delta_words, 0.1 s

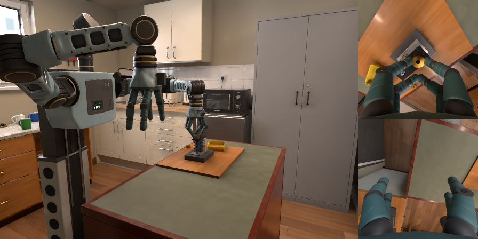R -86 109 612, 0 100 0, 27 0 96, 112, tips 19 -66 131, 19 66 131, -19 66 131, -19 -66 131. L 75 265 1085, 0 100 1, -96 0 -30, 16, tips 19 16 130, 19 -17 131, -19 -5 126, -19 5 126. Base. Camera 1253, 0 18 98, 100 1 0

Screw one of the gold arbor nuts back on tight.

R right 0 L left 2 up 2 ccw 5 close 4t500502500i500499500m500499500r500502500 B500500500
